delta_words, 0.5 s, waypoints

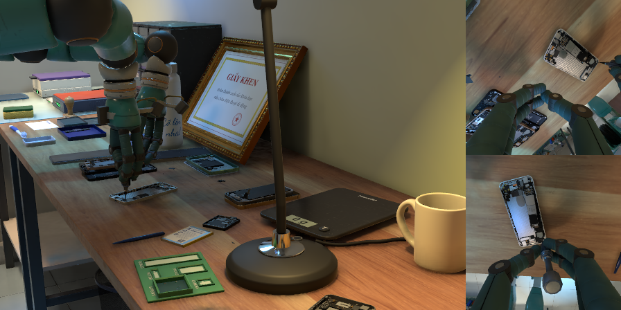R -212 329 1175, 0 100 0, 55 0 -83, 3, tips 0 -11 145, 12 8 146, -12 12 145. L -202 334 1325, -20 95 -24, -33 -29 -90, 0, tips 0 4 145, 12 -4 146, -12 -5 146. Base. Camera 391, -1 25 97, 100 2 0

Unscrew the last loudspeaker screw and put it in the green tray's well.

R down 3 tipaway 0 close 3t500513494i500494498m500483492 L right 0t500498499i500501499m500501500 B500500500
